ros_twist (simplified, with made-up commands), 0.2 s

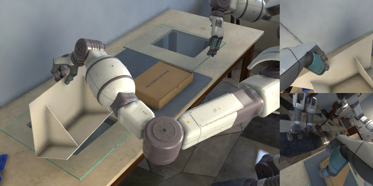R 572 -244 211, 25 9 -96, -56 83 -6, 80, tips 21 8 153, 30 108 155, 6 108 154. L 827 552 336, 23 5 -97, -96 -18 -23, 0, tips 22 -52 151, 29 -69 154, 7 -70 154. Base. Camera -171 1246 1102, 53 -62 -59, -78 -63 -4

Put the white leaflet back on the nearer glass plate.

right_twist: {linear: {x: 0.000, y: 0.000, z: 0.000}, angular: {x: 0.00, y: 0.00, z: 0.00}}
right_gripper: {position: 0.080}
right_thumb: {thumb_x: 0.000, thumb_y: 0.000, thumb_z: 0.000}
right_index: {index_x: 0.000, index_y: 0.000, index_z: 0.000}
right_middle: {middle_x: 0.000, middle_y: 0.000, middle_z: 0.000}
left_twist: {linear: {x: 0.053, y: -0.153, z: -0.041}, angular: {x: -0.01, y: 0.00, z: -0.52}}
left_gripper: {position: 0.000}
left_thumb: {thumb_x: 0.000, thumb_y: 0.000, thumb_z: 0.000}
left_index: {index_x: 0.000, index_y: 0.000, index_z: 0.000}
left_middle: {middle_x: 0.000, middle_y: 0.000, middle_z: 0.000}
cmd_vel: {linear: {x: 0.000, y: 0.000}, angular: {z: 0.00}}
